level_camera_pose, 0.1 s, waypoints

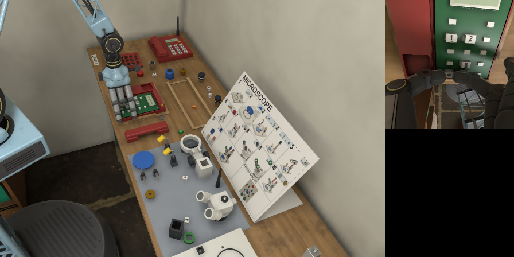R -259 894 993, 2 100 -6, 39 -6 -92, 10, tips 0 -19 158, 30 108 169, 0 15 160, -30 109 169. Base. Camera 933, 4 72 69, 100 -5 0
R435724498502600494539494408010t500500500i500500500m500500500r500500500 B500500500

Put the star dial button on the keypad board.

R435724498502600494539494408013i500508494m500502500r500508494
